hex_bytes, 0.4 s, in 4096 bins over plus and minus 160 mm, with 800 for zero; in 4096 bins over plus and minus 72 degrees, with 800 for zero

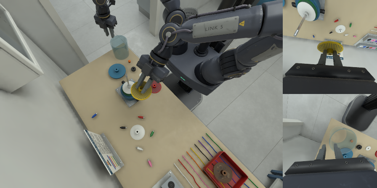R -207 594 652, 0 100 0, 92 0 -39, 26. L -14 483 234, -45 76 -46, 71 0 -71, 21. Base. Camera 746, -3 92 39, 100 3 0

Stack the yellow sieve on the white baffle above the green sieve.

8027FC802800800800C3287C38279A8AA80A8C0FFF800800800
